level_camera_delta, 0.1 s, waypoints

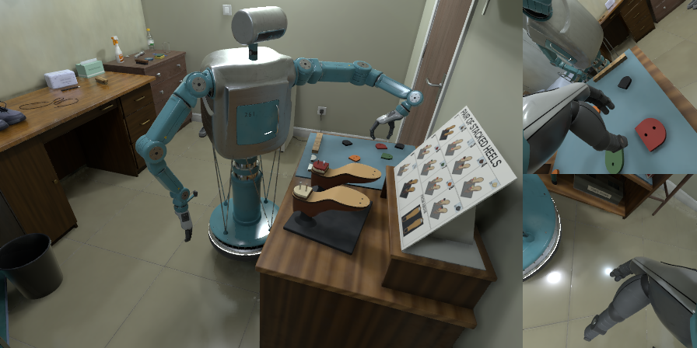R -375 1051 1094, -34 86 38, 42 50 -76, 96, tips 15 -12 123, 21 106 124, 4 106 125. L 587 650 1323, -1 100 -1, 100 1 -2, 56, tips 15 -11 124, 24 -82 125, 6 -82 126. Base. Camera 1476, 0 55 83, 100 -1 0

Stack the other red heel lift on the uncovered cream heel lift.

R500500500t500500500i500500500m500500500 L523511524501498499501t500500500i500500500m500500500 B500500500
